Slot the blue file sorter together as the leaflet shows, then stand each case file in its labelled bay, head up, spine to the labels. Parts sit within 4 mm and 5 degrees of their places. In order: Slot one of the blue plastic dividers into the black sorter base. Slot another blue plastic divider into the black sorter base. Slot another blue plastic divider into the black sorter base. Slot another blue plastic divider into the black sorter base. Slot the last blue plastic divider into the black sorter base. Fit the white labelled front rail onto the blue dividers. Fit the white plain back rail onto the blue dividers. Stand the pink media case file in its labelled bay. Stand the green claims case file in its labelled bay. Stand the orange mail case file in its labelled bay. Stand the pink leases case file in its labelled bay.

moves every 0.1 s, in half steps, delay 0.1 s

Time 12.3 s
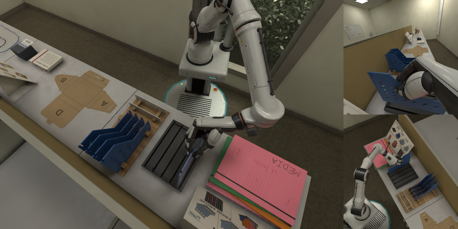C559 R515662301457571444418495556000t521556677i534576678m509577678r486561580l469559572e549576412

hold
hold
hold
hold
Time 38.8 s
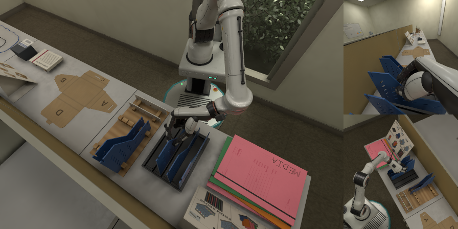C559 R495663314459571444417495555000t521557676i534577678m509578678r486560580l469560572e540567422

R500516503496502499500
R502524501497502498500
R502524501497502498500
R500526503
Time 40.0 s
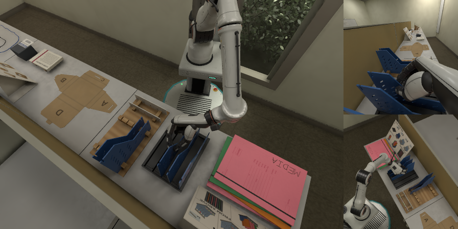C559 R495677313460574446418498557000t521557676i533576677m509577678r486561579l469560572e541572415

R499500502
hold
hold
hold
R498498503500500497500
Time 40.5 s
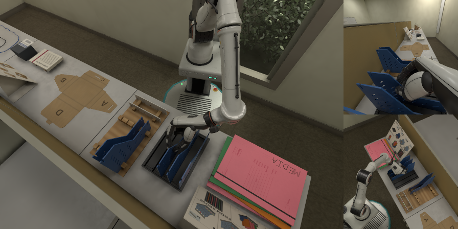C559 R495678312461575446418498557000t521557676i533576677m509577678r486561579l469560572e540573414

hold
R498498503500500497500
R498498503
hold
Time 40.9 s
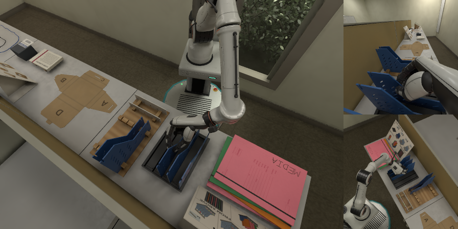C559 R494678312462575446418499557000t521556676i533576677m509577678r486561579l469560572e540572415

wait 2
Rt501506498i499497499m500496498
Rt499500500i500499500m500499500
Rt500499500i500501500m500501500
Rt500499500i500502500m500502500
Rt500499500i500503500m500503500
Rt500498500i500503500m500503500
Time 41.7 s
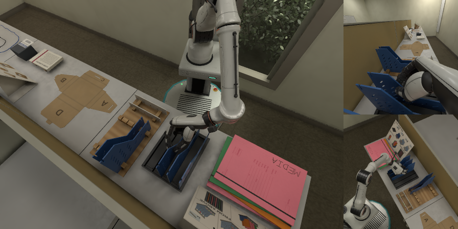C559 R494678312462575446418499557003t521554676i533578678m509579678r486561579l469560572e540572415

Rt500493500i500507500m500507500r500498505l501497503
Rl500498504
Rt500495500r500497510l501497508
Ri500502500r500499506l500500505
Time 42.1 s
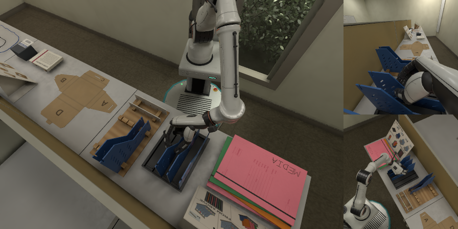C559 R494678312462575446418499557016t521548676i533585678m509586678r486559584l469557576e540572415

Rr500500505l501499503
Rt500499500r500500503l500500502
Rr500500503l501500502
Rr500500503l501500502
Rr500499502l501500502
R501494506r500499502l500500502
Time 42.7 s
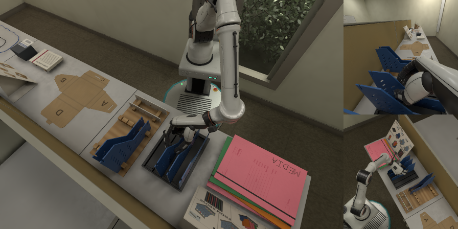C559 R494678312462575446418499557018t521547676i533586678m509587678r486558592l470556582e540572415

R505486511l500499502
R512472521
R520454534
R500444544
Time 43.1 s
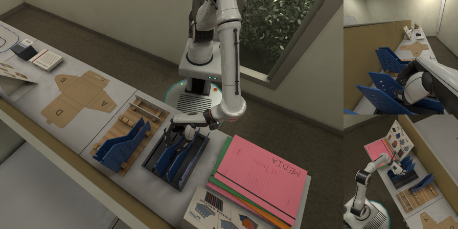C559 R496675314462575446418500557018t521547676i533586678m509587678r486557594l469555584e540570418

R461448548
R423462543500500500500
R402478534500498500500
R394490525
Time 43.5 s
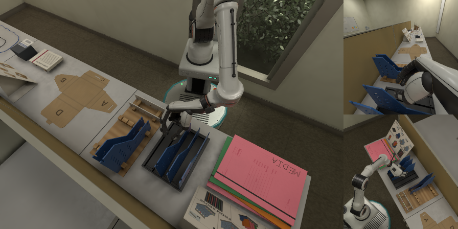C559 R489665324463575446417500556018t521546676i533586678m509587678r486557594l470555584e537563429

R392494521
R393498520500500503500
R390498517
R391502516500498503500
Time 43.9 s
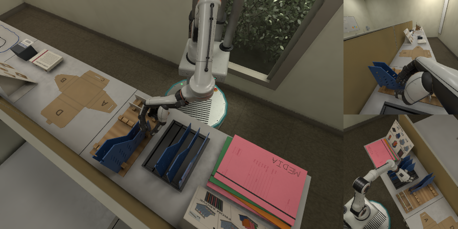C559 R466663328464575445416500555018t521546676i533586678m509587678r486557594l470555584e530562434

R391506511
R401512508499498502500
R416518501499498504500
R437520495499498504500
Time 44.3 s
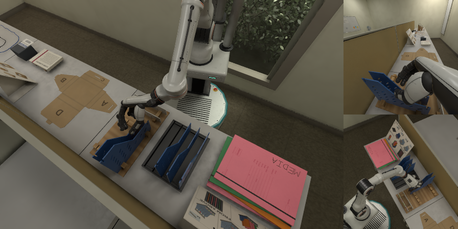C559 R441666330465575444415499553018t521546676i533586678m509587678r486557594l470555584e522564431

R465518490
R485512494
hold
hold
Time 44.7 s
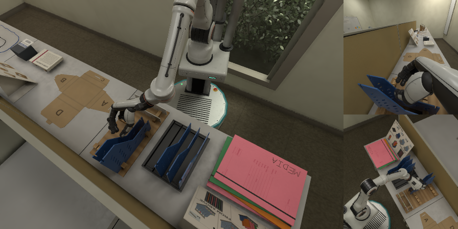C559 R434669328465575444415498552018t521546676i533586678m509587678r486557594l470555584e519565428

hold
R500498500
R498502496
R495510494
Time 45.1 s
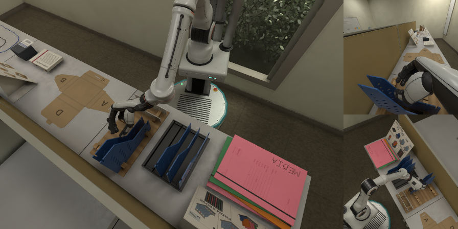C559 R433669328464575444415498552018t521546676i533586678m509587678r486557594l470555584e519566428

R489520487
R485530480
R486530478t500504500i500497500m499495500
R489524485
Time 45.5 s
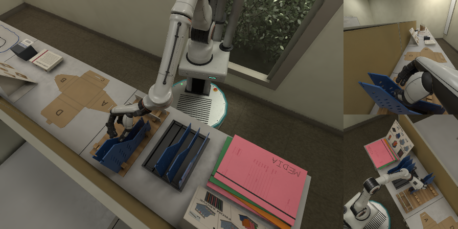C559 R431675324464575444415498552018t521547676i533586678m509587678r486557594l470555584e517569423

R493510493t500504500i500496500m500495500
R498504499t500504500i500496500m500495500
R500498500t500504500m500495500
Rt500504500i500496500m500495500
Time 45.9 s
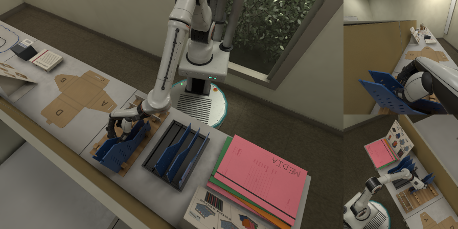C559 R430678322464575444415498552007t521552676i533581678m509580678r486557594l470555584e515571420

Rt500504500i500496500m500494499
Rt500499500i500496500m500499499
Rt500499500i500496500
Rt500501499m500499499
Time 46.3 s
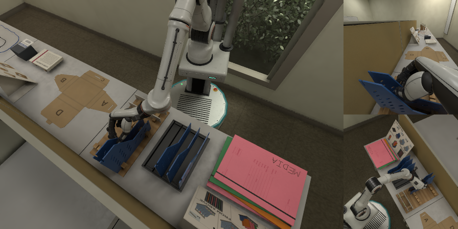C559 R430677322464575444415498552003t521553677i533576678m509577678r486557594l470555584e515571420

Rt501507498i500499499m500496499r500500499l501500499
R502498501t501513496i499498498m500494498r500500496l501501496
Rt502516496i499496498m499493497
Rt501514496i499495498m499493497r500500496l501501496
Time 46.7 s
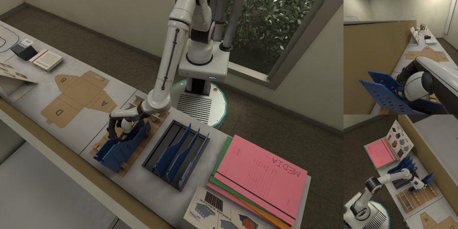C559 R430678322464575444415498552000t521555676i533576677m509576678r486557591l470556582e515571420

Rr500500496l501501497
Rr500500496l501501497
R502496501m500492496r500501496l500501497
R500488503r499501496l500500497
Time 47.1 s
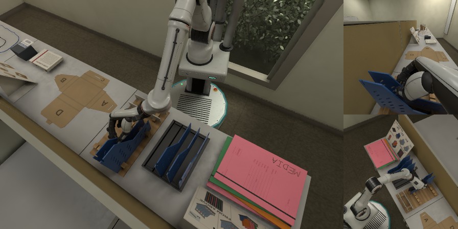C559 R430677322464575444415498552000t521556676i534576677m509576678r486557587l470557578e515571420

R500474503m499492496r499501496l500501497
R498450503
R498430503r500501497l500501497
R498408503
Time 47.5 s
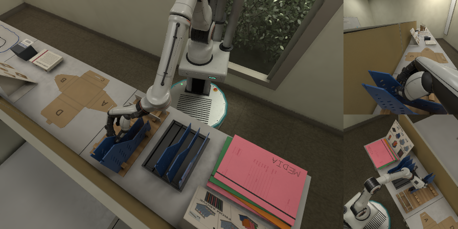C559 R429670322464575444415498552000t521556676i534576677m509576678r486558582l470558574e516569422

R499396504r500502498l500501498
R497392505
R495390504
R497392505r499502499
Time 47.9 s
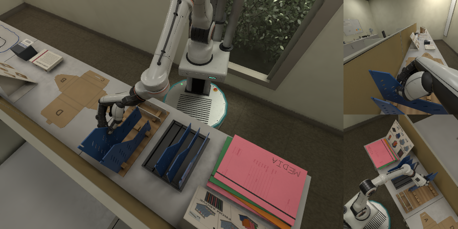C559 R429648323464575444415498552000t521556676i534576677m509576678r486560580l469559572e519564431

R499392504
R504392505
R514396508
R538408512499502502500
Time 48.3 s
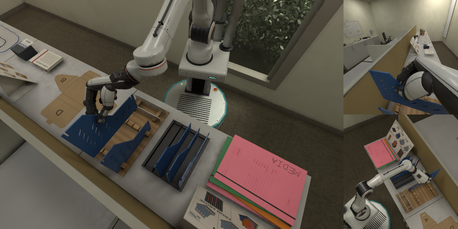C559 R429625323464575444415498552000t521556676i534576677m509576678r485561580l469559572e522561438

R562422517498502503500
R587448520497502505500
R600476522497502505500
R604504520496504502500
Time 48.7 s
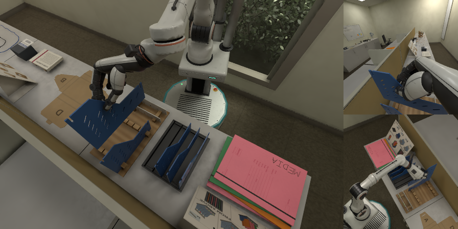C559 R444611327461573444416497554000t521556676i534576677m509576678r485561580l469559572e528558446

R602522516497504500500
R593544507499502502500
R584564499499502502500
R566582490
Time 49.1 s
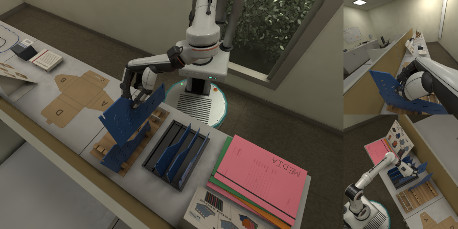C559 R465617330458571443417496556000t521556676i534576677m509576678r485561580l469559572e533556452

R550592484
R540600482
R537600479
R536598481
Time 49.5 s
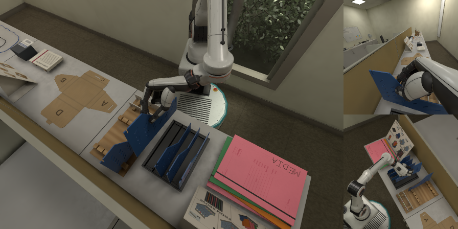C559 R475637326458571443418496557000t521556676i534577677m509576678r485561580l469559572e534558444

R534596483
R530584485
R526568487
R517546493
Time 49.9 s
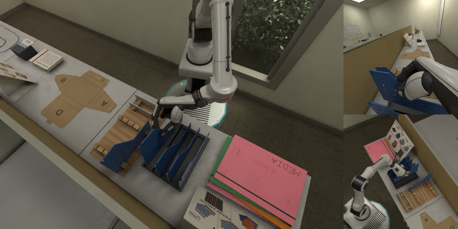C559 R482657321458571443418496556000t521556676i534576677m509576678r485561580l469559572e536562432

R510526497
R504508501
Rt502512496m500491496
hold
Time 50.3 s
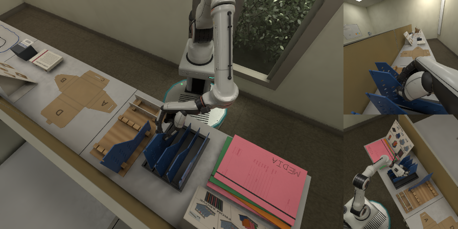C559 R485663320458571443417496556000t521556676i534577677m509576678r485561580l469559572e537564427

hold
hold
hold
R498498503
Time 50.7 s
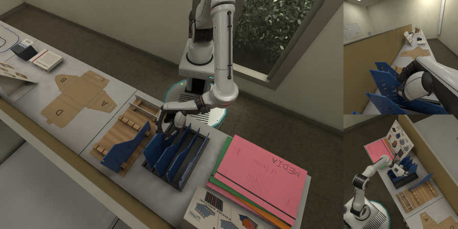C559 R485663320458571443417496556000t522555676i534577677m509575678r485561580l469559572e537564427

hold
hold
hold
R499504502500498500500
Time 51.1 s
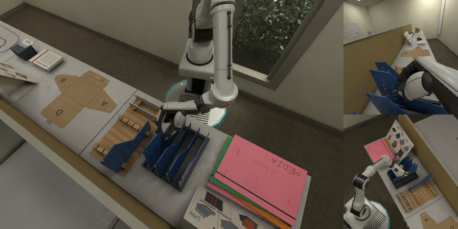C559 R484663320458571443417496556000t522555676i534576677m509575678r485561580l469559572e537564427

R498510503500494503500
R499516504500492503500
R499520504502492501500
R500522503500494500500
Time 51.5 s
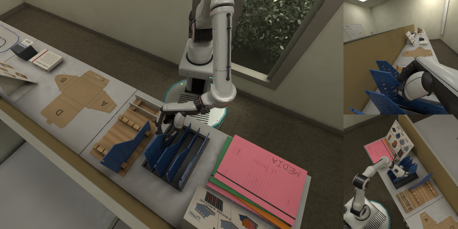C559 R485666320460571442415495552000t522555676i534576677m509575678r485561580l469559572e537564427

R500524503
R501524506
R501522506
R503516507
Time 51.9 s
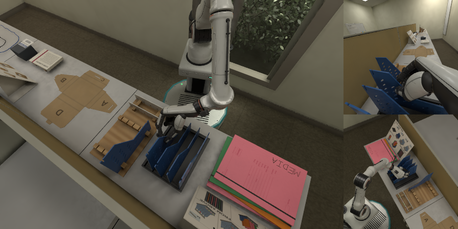C559 R485671321461571441414495551000t522555676i534577677m509575678r485561580l469559572e537566425

R503516507503500500500
R499518504507500497500t499512496m499492495
R496522499508500496500
R493522495506500495500t495512496
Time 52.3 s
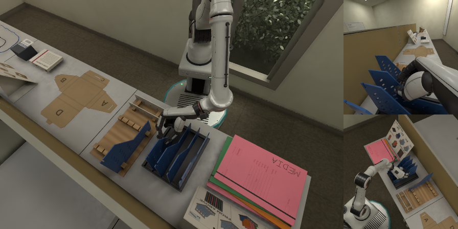C559 R484674320461572442414494551000t525556676i534576677m510575677r485561580l469559572e537567423

R493526493506500495500
R495520494505500496500
hold
hold
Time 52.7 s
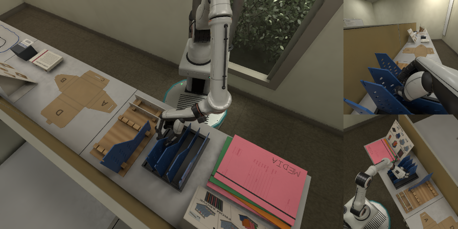C559 R484676319463574444414495550000t524555676i534576677m510575676r485561580l469559572e536568421

hold
R498506503500500500500
R498498506499500502500
R500488507495500504500
R501478508492500504500t496512496i499496499m499493498
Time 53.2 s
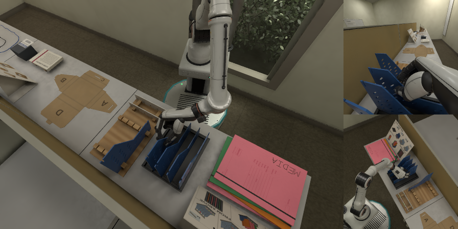C559 R484676319463574444414495550000t523555677i534576677m510575676r485561580l469559572e536567422

R503478510492500504500
R501490508
R501508506
R499520504499500502500
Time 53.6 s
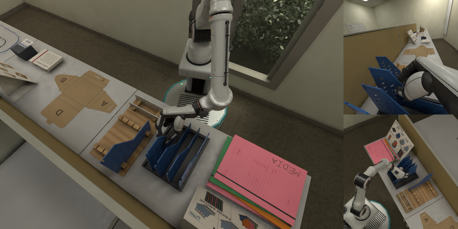C559 R484673321461570441414495550000t522555677i533576678m509574677r485561580l469559572e536566424

R503522510
R505524511501500498500
R499528504505502496500
R493528495508500496500
